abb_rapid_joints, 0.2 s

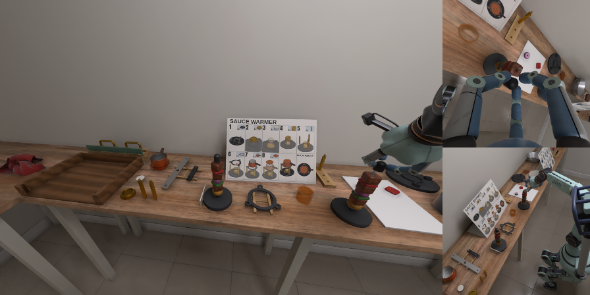R joints 34 -15 95 9 51 58, 439 -232 252, 53 -32 -79, -11 -95 31, 19, tips 0 -19 146, 12 7 144, -17 10 146. Torso joints 67. Base. Camera 100 210 478, 88 0 -47, 0 -100 0
MoveAbsJ [33.7,-15.0,95.1,9.1,50.6,57.6], vmax, fine, tool0;
g_MoveTo 18.8;
Set_thumb [0.0,-19.1,146.1];
Set_index [11.7,7.2,144.4];
Set_middle [-16.6,10.0,146.0];
Set_torso [66.6];
Set_base [0.0,0.0,0.0];

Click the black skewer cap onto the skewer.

MoveAbsJ [35.9,-14.1,94.5,10.7,50.4,55.1], vmax, fine, tool0;
g_MoveTo 3.9;
Set_thumb [0.0,-15.1,144.9];
Set_index [11.6,7.2,144.4];
Set_middle [-13.0,4.9,143.9];
Set_base [0.0,0.1,0.0];
